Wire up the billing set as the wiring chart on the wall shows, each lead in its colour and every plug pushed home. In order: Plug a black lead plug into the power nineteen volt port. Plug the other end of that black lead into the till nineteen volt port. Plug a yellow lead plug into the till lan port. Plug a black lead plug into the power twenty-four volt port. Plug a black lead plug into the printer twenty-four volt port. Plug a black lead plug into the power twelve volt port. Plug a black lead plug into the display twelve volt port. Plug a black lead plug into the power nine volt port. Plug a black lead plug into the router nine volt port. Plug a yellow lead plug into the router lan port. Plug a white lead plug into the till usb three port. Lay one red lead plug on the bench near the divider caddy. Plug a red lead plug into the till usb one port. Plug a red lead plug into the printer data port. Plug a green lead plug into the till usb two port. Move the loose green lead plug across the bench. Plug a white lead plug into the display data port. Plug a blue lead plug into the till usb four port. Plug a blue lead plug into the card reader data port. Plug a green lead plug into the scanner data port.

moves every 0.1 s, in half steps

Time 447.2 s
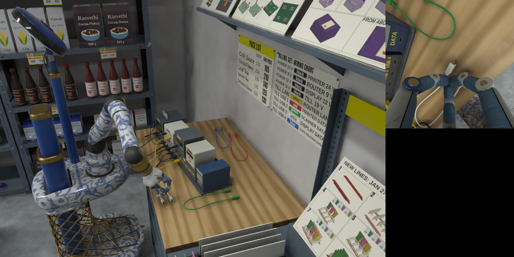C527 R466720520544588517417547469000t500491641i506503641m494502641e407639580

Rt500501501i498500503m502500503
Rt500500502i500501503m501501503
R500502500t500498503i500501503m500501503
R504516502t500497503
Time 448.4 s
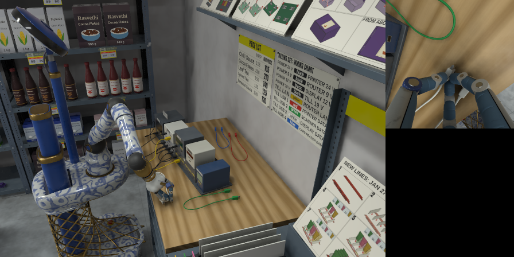C527 R469728521543588517418547468004t500487646i507504647m493504647e410641578

hold
hold
hold
R500502500
R502504501
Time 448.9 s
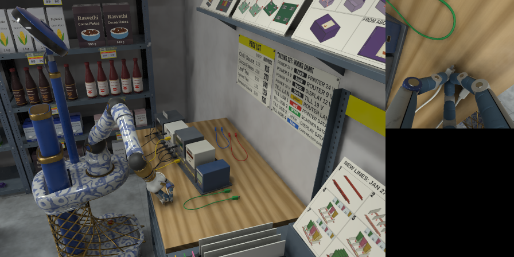C527 R469729522544588517418547468004t500487646i507504647m493504647e410641579

hold
hold
R502504501
Rt500500501
R502504501i499500499m501500499
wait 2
R508500502493500514500
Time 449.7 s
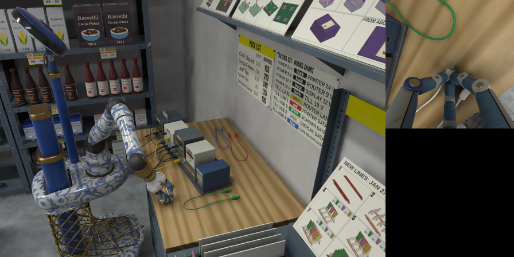C527 R469729522544588517418547468004t500487647i507504647m493504647e410641578

R512496503488500530500t500499500
R513498506485500535500
R513500506484500537500t500498499
R513500506486500538500i500498499m500499500
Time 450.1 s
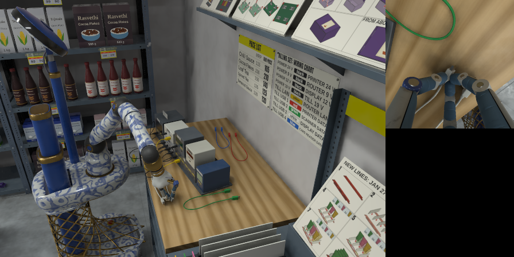C527 R471728522526596510411527465004t500487646i507505647m493504646e417644584

R514500507486502538500t500499500i500499500
R513500506484502537500t500501501i499498500
R513502506484500537500t500503501m501499500
R513504506486500538500t500504501
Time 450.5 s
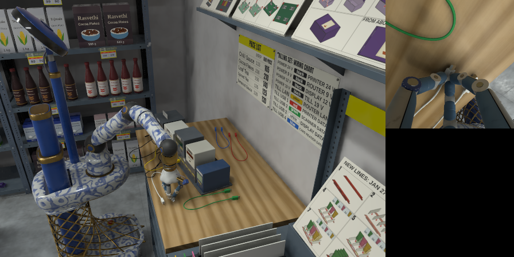C527 R473727523499600499407499464005t500485647i507504647m493504647e427652588

R513506506485500535500t500505500i498497499m502499500
R511506505490500526500
R507506503495500515500
R507506503
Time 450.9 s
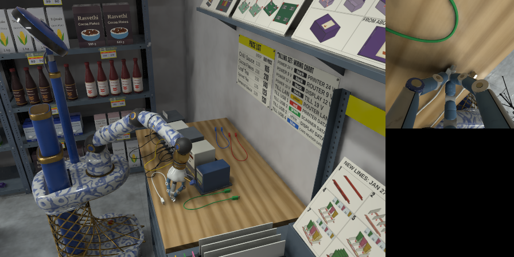C527 R475727524477597491409476465004t500488648i507505648m493506648e433660588

R509504504
R507506503t500498498i500498498m500498498
R505508503501500498500t500497497i499497498m500497498
R504508502504500487500t500497496i499497497m500497498
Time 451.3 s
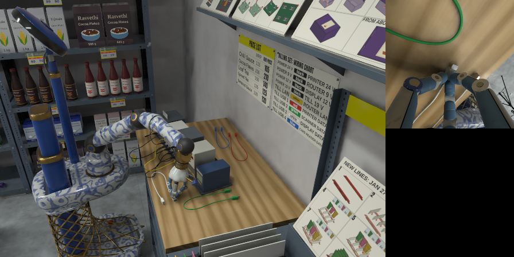C527 R476728524476597491410475465004t500486646i507504646m493504646e434661588

R500506500512500475500t500499499i499499499m500499500
R499504497524500478500t500501501i500499500m500500501
R500502496528502487500i500500502m500501502
R502502496521502493500i500501503m500502503
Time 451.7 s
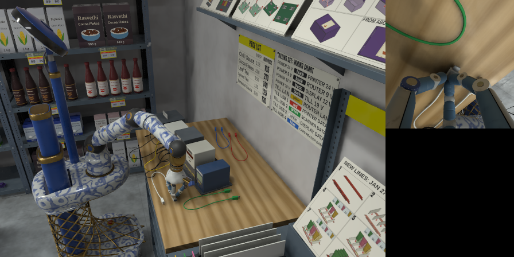C527 R476728524489599503407491464004t500486645i507503645m493503646e430658583

Rt500501501i499501503
Rt500500501i501501503m501500500
Ri502502502m502500498
R501508503t500499497i509505494m496503492
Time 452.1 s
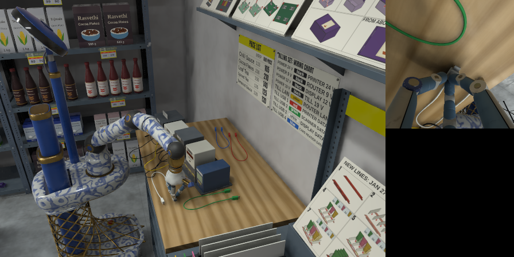C527 R477727524492599509407496464004t500486647i505503647m492504649e429658581

R500516504501500494500t500494489i516509479m488508487
R501520507500500491500t500492488i521512479
R500512509497500492500i516508489m492505492
R501510507495500496500i504502502
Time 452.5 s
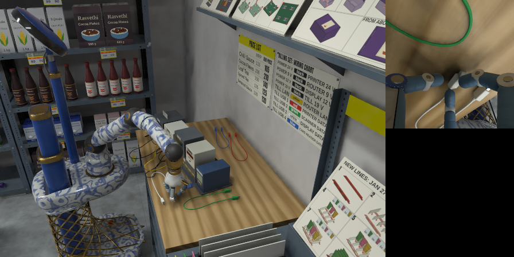C527 R477731526497600508407500464029t500480635i523513627m482511635e428656583

R500506504493500497500t500499499i497498506
R502504505491500496500i495497504
R502500505491500496500i496498502
R503500504492498498500t500500499i497499502
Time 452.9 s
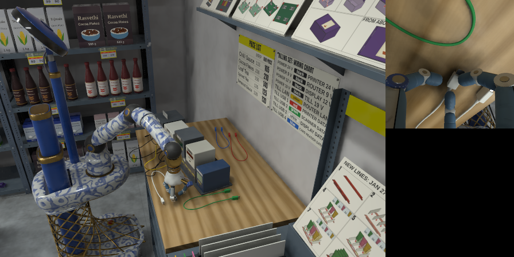C527 R477732526500600502407501464028t500478634i520511632m482511633e427653587

R499502502494492499500
R497502501496484498500t500500499
R496502503498480499500
R496502500498480499500
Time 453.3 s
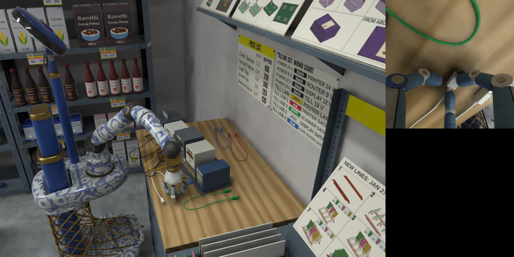C527 R477732527501600499411500454026t500479633i517510633m482511633e426651589

R496502500496482498500
R496502500492482498500i501501501
R497502501492482498500i502501501
R497504501492482498500
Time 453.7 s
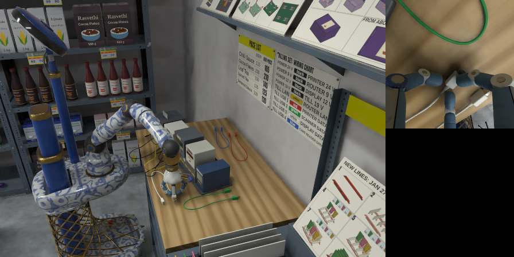C527 R476732527502600494418498442026t500479633i517510632m482511633e425649591

R496504500492482498500i502502501
R496504500490482497500i503502502
R496504498488482497500
R498504499488482497500
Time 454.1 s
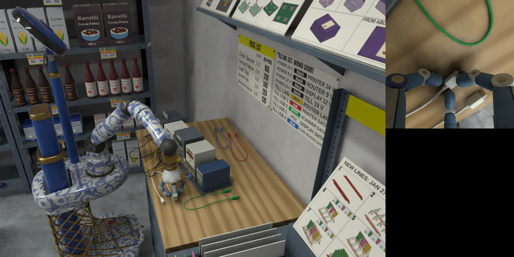C527 R475732526505599487427495432026t500479633i517510632m482511633e422645594

R496504498486484498500i503503503
R496504498486484498500i504503503
R496504498486484498500
R497506496486486498500
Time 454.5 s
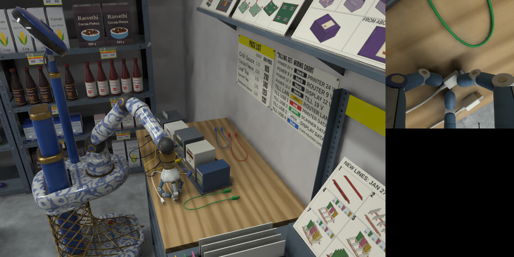C527 R475733526510597478436489424027t500479633i518511632m482511633e419642597

R499504497491490500500
hold
R501504498500500500500
Ri503502503
